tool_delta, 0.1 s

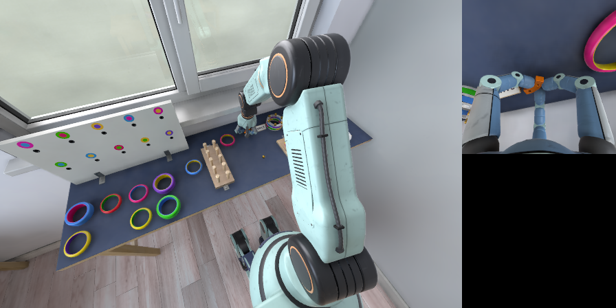R 80 627 572, 2 98 22, -84 -10 53, 12, tips 0 -16 132, 10 8 131, -10 8 131. Base. Camera 640, 0 83 56, 100 0 0

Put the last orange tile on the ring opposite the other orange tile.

R499494474501501506488t500505497i501496499m500496498 B500500500
